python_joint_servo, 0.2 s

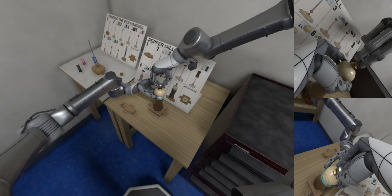R joints 108 61 -130 106 -21 20 110, 570 -118 198, -1 0 -100, 27 96 0, 10, tips 16 35 134, 26 61 136, 7 61 135, -11 47 60. L joints 47 25 -47 79 135 -47 5, 573 -114 144, -66 -75 -2, -75 66 0, 47, tips 13 -19 134, 26 -82 135, 7 -83 135, -11 -47 60. Torso joints 730. Base. Camera 133 -9 625, 64 -7 -76, -11 -99 0
right.servo_j([1.881, 1.065, -2.262, 1.854, -0.363, 0.349, 1.924])
right.gripper.move(0.010)
right.move_thumb(0.016, 0.035, 0.134)
right.move_index(0.026, 0.061, 0.136)
right.move_middle(0.007, 0.061, 0.135)
right.move_ring(-0.011, 0.047, 0.060)
left.servo_j([0.812, 0.442, -0.829, 1.383, 2.364, -0.815, 0.093])
left.gripper.move(0.047)
left.move_thumb(0.013, -0.019, 0.134)
left.move_index(0.026, -0.082, 0.135)
left.move_middle(0.007, -0.083, 0.135)
left.move_ring(-0.011, -0.047, 0.060)
torso.move(0.730)
base.move(0.000, 0.000, 0.000)

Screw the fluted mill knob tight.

right.servo_j([1.887, 1.067, -2.269, 1.864, -0.367, 0.332, 1.931])
right.gripper.move(0.000)
right.move_thumb(0.018, 0.056, 0.126)
right.move_index(0.023, 0.050, 0.131)
right.move_middle(0.007, 0.052, 0.131)
left.servo_j([0.812, 0.444, -0.830, 1.387, 2.364, -0.812, 0.095])
left.gripper.move(0.032)
left.move_thumb(0.015, -0.040, 0.130)
left.move_index(0.025, -0.071, 0.133)
left.move_middle(0.006, -0.070, 0.131)
